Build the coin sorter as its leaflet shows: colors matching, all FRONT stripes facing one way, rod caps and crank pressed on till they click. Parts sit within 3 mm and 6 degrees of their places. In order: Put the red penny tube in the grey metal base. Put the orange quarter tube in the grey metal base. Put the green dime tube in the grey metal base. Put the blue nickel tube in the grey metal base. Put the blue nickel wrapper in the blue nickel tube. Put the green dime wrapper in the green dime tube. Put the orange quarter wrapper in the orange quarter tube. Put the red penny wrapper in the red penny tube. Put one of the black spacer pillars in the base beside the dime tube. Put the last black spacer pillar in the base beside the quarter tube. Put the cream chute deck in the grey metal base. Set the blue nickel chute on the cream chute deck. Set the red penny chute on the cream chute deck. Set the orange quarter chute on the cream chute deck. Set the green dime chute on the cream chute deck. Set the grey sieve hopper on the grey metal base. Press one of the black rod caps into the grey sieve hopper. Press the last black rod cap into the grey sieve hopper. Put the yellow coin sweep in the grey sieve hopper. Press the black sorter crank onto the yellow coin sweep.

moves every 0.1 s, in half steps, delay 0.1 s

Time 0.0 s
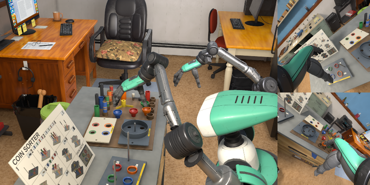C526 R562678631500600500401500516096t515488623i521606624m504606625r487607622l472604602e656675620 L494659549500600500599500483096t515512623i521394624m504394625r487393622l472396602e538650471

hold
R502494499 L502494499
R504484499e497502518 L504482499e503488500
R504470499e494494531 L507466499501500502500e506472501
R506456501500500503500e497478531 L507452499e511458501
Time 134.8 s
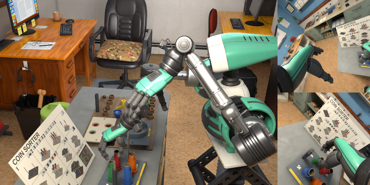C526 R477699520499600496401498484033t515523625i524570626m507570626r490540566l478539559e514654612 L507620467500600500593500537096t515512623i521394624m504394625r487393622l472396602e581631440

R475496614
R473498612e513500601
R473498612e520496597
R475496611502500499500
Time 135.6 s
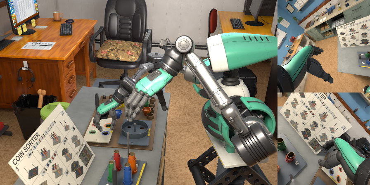C526 R465698567499600497401499484033t515523625i524570626m507570626r490540566l478539559e524655652 L507620467500600500593500537096t515512623i521394624m504394625r487393622l472396602e581631440

R475496611
R476498613
R475498614
R475498614502502499500e548500549
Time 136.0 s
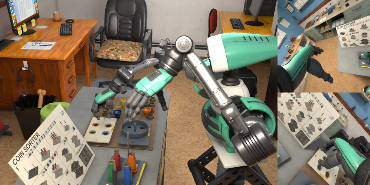C526 R460697591499600498401499484033t515523625i524570626m507570626r490540566l478539559e535657666 L507620467500600500593500537096t515512623i521394624m504394625r487393622l472396602e581631440

R473498612e544500541
R475496611e542502535
R475498611e542502533
R476496613e537500526
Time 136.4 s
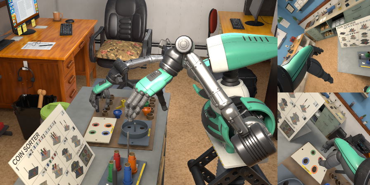C526 R455697611500600498401500485033t515523625i524570626m507570626r490540566l478539559e542657672 L507620467500600500593500537096t515512623i521394624m504394625r487393622l472396602e581631440

R476500613e531502521
R476498613503500500500e523502515
R473500612e520502512
R473496612
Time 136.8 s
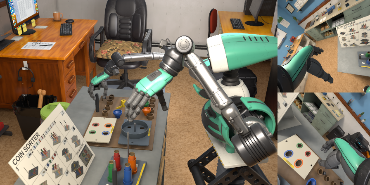C526 R448696638500600499401500484033t515523625i524570626m507570626r490540566l478539559e550657677 L507620467500600500593500537096t515512623i521394624m504394625r487393622l472396602e581631440

R476500613
R476500610
R479514595
R483530571
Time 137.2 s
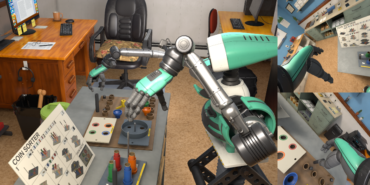C526 R443697660500600499401500484033t515523625i524570626m507570626r490540566l478539559e550658678 L507620467500600500593500537096t515512623i521394624m504394625r487393622l472396602e581631440

R490534542
R497530515
R501518502
R502510499
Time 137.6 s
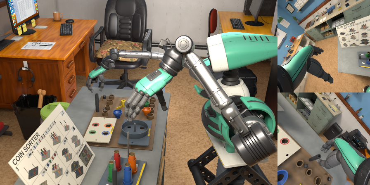C526 R442704665500600499401500484033t515523625i524570626m507570626r490540566l478539559e550659677 L507620467500600500593500537096t515512623i521394624m504394625r487393622l472396602e581631440

hold
hold
hold
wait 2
R502514499502500499500
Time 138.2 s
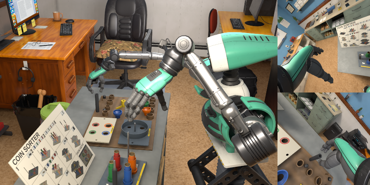C526 R442704665500600499401500485033t515523625i524570626m507570626r490540566l478539559e550660677 L507620467500600500593500537096t515512623i521394624m504394625r487393622l472396602e581631440

R502530499
R502538499
R503534500
R501522502
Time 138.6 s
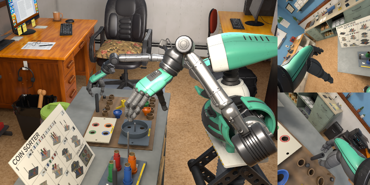C526 R442711665501600500401501485033t515523625i524570626m507570626r490540566l478539559e550661677 L507620467500600500593500537096t515512623i521394624m504394625r487393622l472396602e581631440

hold
hold
hold
Rt500507500i500493500m500494500
hold
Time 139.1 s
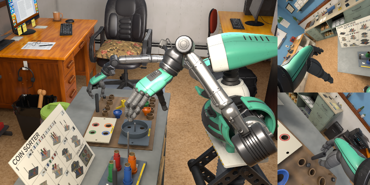C526 R442712665501600500401501485032t515523625i524570626m507570626r490540566l478539559e550661677 L507620467500600500593500537096t515512623i521394624m504394625r487393622l472396602e581631440

Rt500507500i500493500m500494500
Rt500506500i500493500m500494500
Rt500506500i500493500m500494500
Rt500506499i500493499m500494499
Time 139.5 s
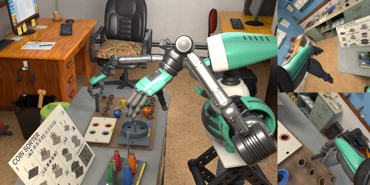C526 R442712665501600500401501485015t515531625i524561626m507562626r490540566l478539559e550661677 L507620467500600500593500537096t515512623i521394624m504394625r487393622l472396602e581631440

Rt501503499i499497499m500498499
Rt501509497i499496498m499497498r500500499
Rt502515495i498494497m499495497r500500497l501501498
Rt502517494i498492497m499493497
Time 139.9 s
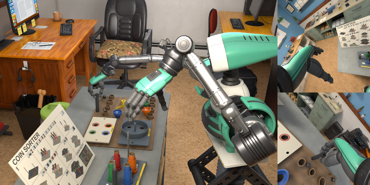C526 R442712665501600500401501485012t515533624i524559626m506560625r490540565l479539559e550661677 L507620467500600500593500537096t515512623i521394624m504394625r487393622l472396602e581631440

R502492499t501515495r500500497l501501497
R502482499i498491497r500500497
R500464500l500500498
R500446500r500500497l500500498
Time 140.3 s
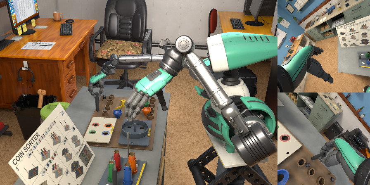C526 R442710665500600500401500485011t515534624i524559626m506560625r490540561l479540556e550661678 L507620467500600500593500537096t515512623i521394624m504394625r487393622l472396602e581631440

R505434488e501480502
R515428467r500501497l500501498e509478505
R524434444500502500500e511482507
R535446422r500501498l500501498e518488509
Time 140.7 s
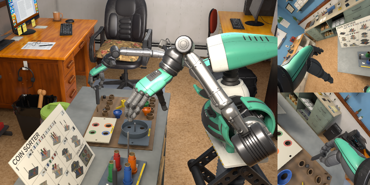C526 R445695659500600500401500485011t515534624i524559626m506560625r490541558l479541553e551657679 L507621467500600500593500537096t515512623i521394624m504394625r487393622l472396602e581631440

R539452409500502500500
R541456405500502500500
R541458405499502498500r499501499l500501499
R541458405499502498500
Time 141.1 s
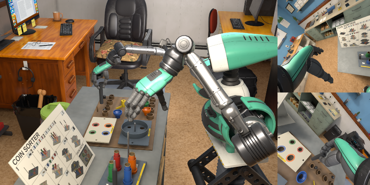C526 R453686642499600501401499487011t515534624i524559626m506560625r490541557l478541552e553655679 L508620467500600500593500537096t515512623i521394624m504394625r487393622l472396602e581631440

R539458403499502498500
R541460402499502498500
R541462402499502498500e475480485
R542462403500502500500t500514495r500501499
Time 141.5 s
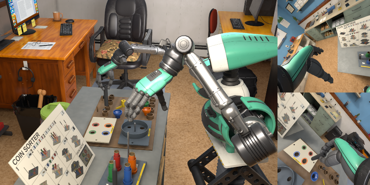C526 R462677620500600500401500489011t515534624i524559626m506560625r490542556l478542551e549652677 L507620467500600500593500537096t515512623i521394624m504394625r487393622l472396602e581631440

R544464402500502500500
R543468400499502498500
R543470400499502498500
R543470400500502500500e456472456
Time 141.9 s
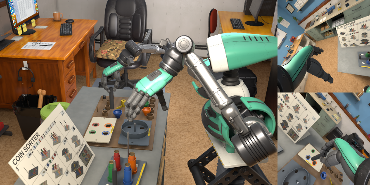C526 R471671602499600500400499490011t514534624i524559625m506560625r490543556l478542551e544649673 L507620467500600500593500537096t515512623i521394624m504394625r487393622l472396602e581631440

R543472398500502500500e454468450
R543474398500502500500e453466443
R544476399499502498500e454470437
R544476399499502498500e456468430
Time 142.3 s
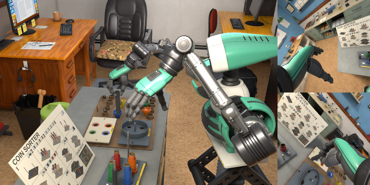C526 R481665578499600500400499492011t514534624i524559625m506560625r490543556l478542551e532642659 L507620467500600500593500537096t515512623i521394624m504394625r487393622l472396602e581631440

R544478399e459464422
R543476398500502500500
R539490409
R531512428500502500500
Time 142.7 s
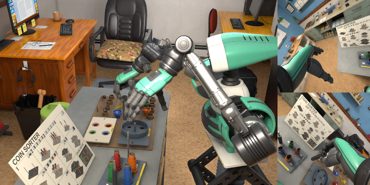C526 R490661558499600500400499494011t514534624i524559625m506560625r490543556l478542551e524635643 L507621467500600500593500537096t515512623i521394624m504394625r487393622l472396602e581631440

R520528458
R509528482
R502520499
R501510502
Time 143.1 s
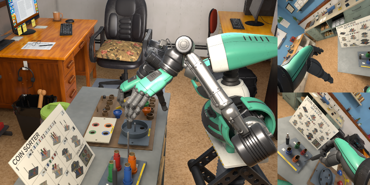C526 R493666552500600500400500494011t514534624i524559625m506560625r490543556l478542551e522636638 L507620467500600500593500537096t515512623i521394624m504394625r487393622l472396602e581631440

R500504500
hold
R500500500
hold
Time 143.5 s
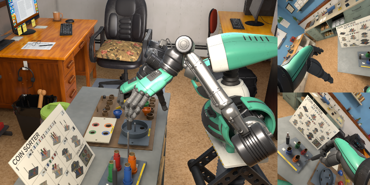C526 R493667552500600500400500494011t514534624i524559625m506560625r490543556l478542551e521636638 L507620467500600500593500537096t515512623i521394624m504394625r487393622l472396602e581631440

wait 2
R500500500
R498504501500502503500
R497508500501502504500
R497510500503500503500
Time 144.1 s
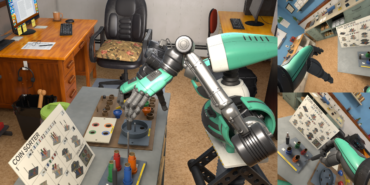C526 R492668552498600500400498495011t514534624i524559625m506560625r490543556l478542551e521637638 L507620467500600500593500537096t515512623i521394624m504394625r487393622l472396602e581631440

R500510500
R500510500501500502500
R500510500
R500510500
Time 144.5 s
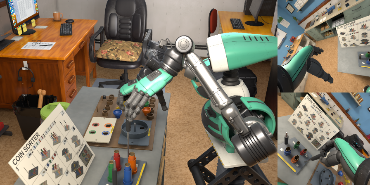C526 R492670552497600501400497495011t514534624i524559625m506560625r490543556l478542551e521637638 L507620467500600500593500537096t515512623i521394624m504394625r487393622l472396602e581631440

R501510502
R501510502e503496503
R500508500
R500506500
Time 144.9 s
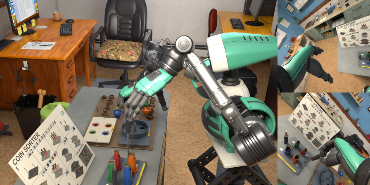C526 R492672552497600501400497495011t514534624i524559625m506560625r490543556l478542551e521637639 L507620467500600500593500537096t515512623i521394624m504394625r487393622l472396602e581631440

hold
R500502500
hold
hold
hold
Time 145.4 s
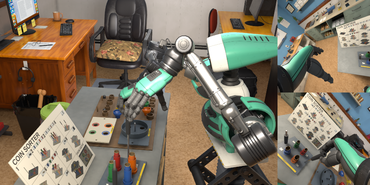C526 R492673552497600501400497495011t514534624i524559625m506560625r490543556l478542551e521638639 L507620467500600500593500537096t515512623i521394624m504394625r487393622l472396602e581631440

R500512500t501513496m500492496
R500530500
R501554502
R501572502
R500580500
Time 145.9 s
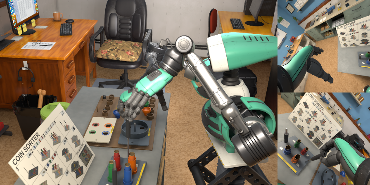C526 R492681552497600501400497495011t514534624i524558625m506560625r490543556l478542551e520642639 L507620467500600500593500537096t515512623i521394624m504394625r487393622l472396602e581631440

R500582500e494530499
R500582500500498500500
R501580502
R501572502
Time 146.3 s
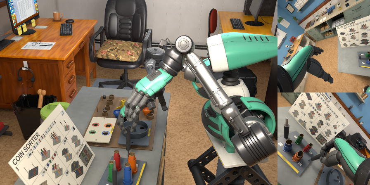C526 R492696552497600501400497494011t514534624i524558625m506560625r490543556l478542551e519647640 L507620467500600500593500537096t515512623i521394624m504394625r487393622l472396602e581631440

R500560500
R500542500
R500524500
R500510500
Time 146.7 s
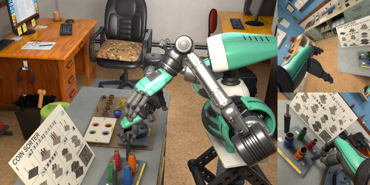C526 R492710552498600501400498494011t514534624i524558625m506560625r490543556l478542551e518654639 L507621467500600500593500537096t515512623i521394624m504394625r487393622l472396602e581631440

hold
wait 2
R500500500
hold
hold
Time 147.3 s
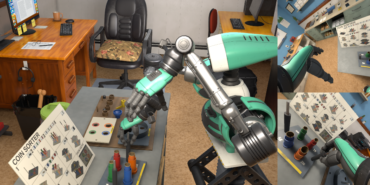C526 R492710552497600501400497494011t514533624i524558625m506559625r490543556l478542551e518654639 L508620467500600500593500537096t515512623i521394624m504394625r487393622l472396602e581631440

hold
R500500500
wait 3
Rt502514496m500494497
Rt501506499i499496499m500497499
R501502502t500499500i500501500m500499500
R501504502m500501500
Rt500499500i500502500m500502500
Rt500499500i500502500m500503500
Rt500497500i500503500m500504500
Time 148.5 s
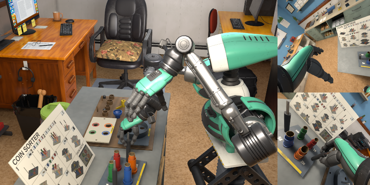C526 R492710552497600501400497494016t513531624i524561626m506562625r490543556l478542551e518655639 L507620467500600500593500537096t515512623i521394624m504394625r487393622l472396602e581631440

Rt501491500i500511500m500509500r500499502l500500502
Rt501487500i500515500m500514500r500498506l501498505
Rt501483500i500518500m500517500r500499505l500499503
Rt501482500i500517500m500518500r500499503l501498505
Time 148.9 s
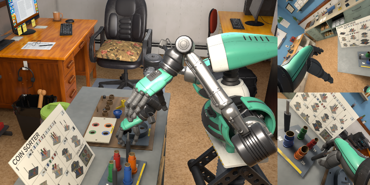C526 R492710552497600501400497494043t514518625i524576626m506576625r490541560l478541555e518655639 L507620467500600500593500537096t515512623i521394624m504394625r487393622l472396602e581631440

Rt501482500i500517500m500518500r500498503
Rt500482500i500517500m500518500r500498504
Rt500484499i500516499m500516500l500500502
Rr500500502
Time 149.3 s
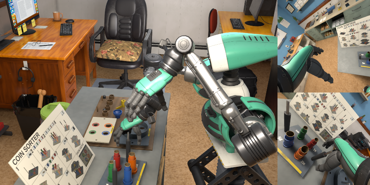C526 R492710552497600501400497494088t515496625i524598626m506599625r490539564l479539558e518655639 L507620467500600500593500537096t515512623i521394624m504394625r487393622l472396602e581631440

Rr500501501
Rr500501501
Rr500501501
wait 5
R500490500
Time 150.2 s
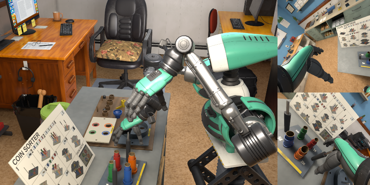C526 R492710552497600501400497494096t515491624i524603625m506603625r490540566l478540559e518655639 L507620467500600500593500537096t515512623i521394624m504394625r487393622l472396602e581631440

R500478500
R494462508
R485448520500502500500
R466456544497504500500
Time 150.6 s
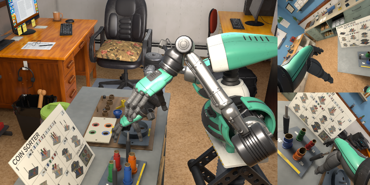C526 R490703554497600501400497494096t515491624i524603625m506603625r490540566l478540559e519652641 L507621467500600500593500537096t515512623i521394624m504394625r487393622l472396602e581631440

R442480571494506499500
R427502588494508499500e537508573
R424514593494508499500e539508566
R426520592494506499500e539512561
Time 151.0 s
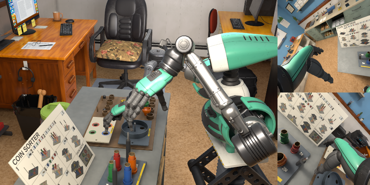C526 R477702570498600497400498499096t515491624i524603625m506603625r490540566l478540559e526653655 L507620467500600500593500537096t515512623i521394624m504394625r487393622l472396602e581631440

R427524591494506499500e536516550
R429528590496508498500e530516540
R429530590496508498500e525516531
R429534590496506501500e523516525
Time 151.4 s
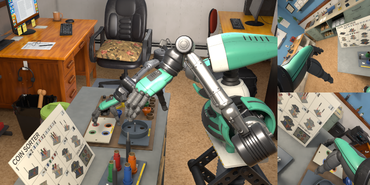C526 R461708588499600494400500504096t515491624i524603625m506603625r490540566l478540559e533656663 L508621467500600500593500537096t515512623i521394624m504394625r487393622l472396602e581631440

R430538588496506501500e518516519
R438544576496506501500e512516511
R453556559496506501500e503520503
R471552537497504500500
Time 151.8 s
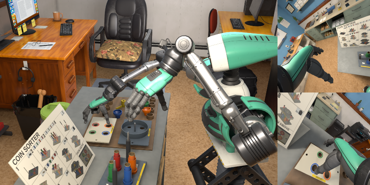C526 R449716603499600491400500508096t515491624i524603625m506603625r490540566l478540559e535659666 L508620467500600500593500537096t515512623i521394624m504394625r487393622l472396602e581631440

R489542515
R498522501
R502510499500502503500
hold
